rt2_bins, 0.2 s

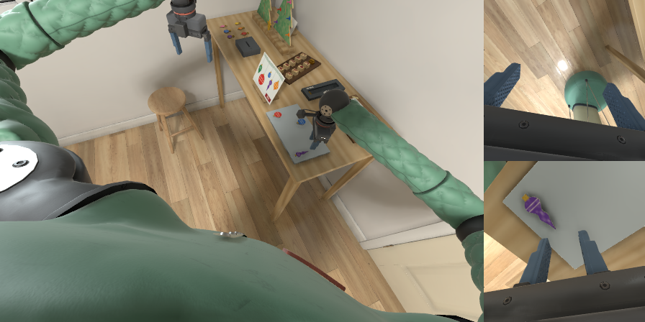R 657 -64 66, 0 0 -100, 97 25 0, 37. L 676 432 308, 0 0 -100, 0 -100 0, 110. Base. Head 22 60. Camera 125 29 721, 46 19 -87, 38 -93 0

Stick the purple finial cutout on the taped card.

0 110 140 126 128 128 172 168 128 128 128 128 128 128 0 128 128 128 128 128
